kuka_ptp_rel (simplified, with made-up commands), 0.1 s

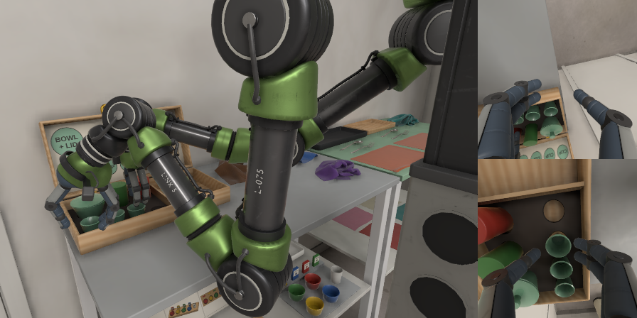R joints -50 47 60 -31 -81 -129, 560 268 933, 0 0 -100, -100 4 0, 51, tips 0 -35 145, 12 33 147, -12 33 146. L joints 23 -2 142 -32 -96 -140, 407 423 983, 23 12 -96, 25 95 18, 50, tips 0 34 145, 12 -32 147, -12 -33 147. Torso joints 584. Base. Camera -204 505 1290, 75 -58 -32, -62 -79 -1

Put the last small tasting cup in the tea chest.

R: PTP_REL {A1 0.95, A2 -1.46, A3 3.67, A4 -0.91, A5 -2.29, A6 -0.11}
R: GRIP(61.4)
